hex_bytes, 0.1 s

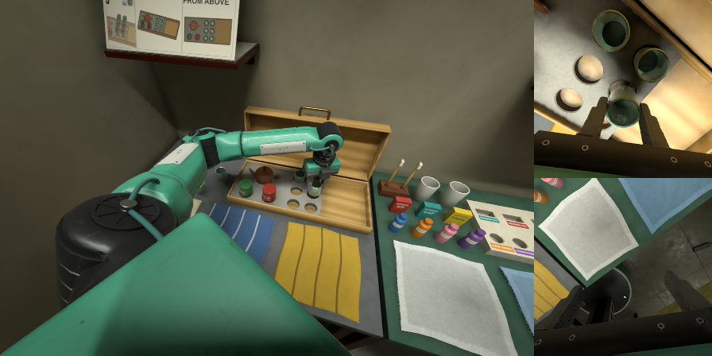R 533 323 51, 0 100 0, 73 0 -68, 110. L 177 553 496, -1 100 -1, 98 1 19, 42. Base. Head 43 46. Camera 628, 0 72 70, 100 0 0

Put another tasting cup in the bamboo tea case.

8008008008008008000007FA804836800800800A49800800800800800
